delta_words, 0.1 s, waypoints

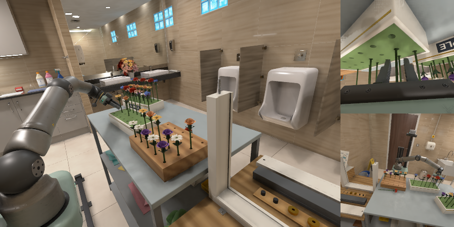R -396 326 1089, 74 67 7, -9 0 100, 28. Base. Camera 566, -4 35 93, 99 10 0

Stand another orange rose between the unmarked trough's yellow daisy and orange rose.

R left 16 up 32 near 31 tipaway 0 B500500500
